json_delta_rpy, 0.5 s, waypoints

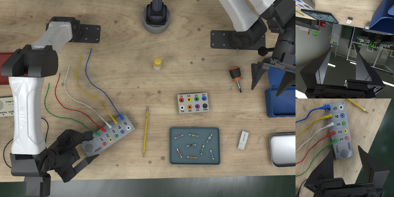R 459 -191 74, -10 43 -90, 79 58 19, 75. L 267 341 135, 92 -21 -33, 22 98 -2, 75. Camera 453 -12 1000, -16 -1 -99, -5 100 0

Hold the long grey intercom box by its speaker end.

{"right": {"position": {"x": -0.3, "y": -0.1, "z": -6.7}, "rotation": {"roll": 1.1, "pitch": 1.0, "yaw": 0.9}}, "left": {"position": {"x": 8.9, "y": -3.9, "z": 2.7}, "rotation": {"roll": -0.3, "pitch": 0.8, "yaw": 0.5}, "grip": 0.73}}
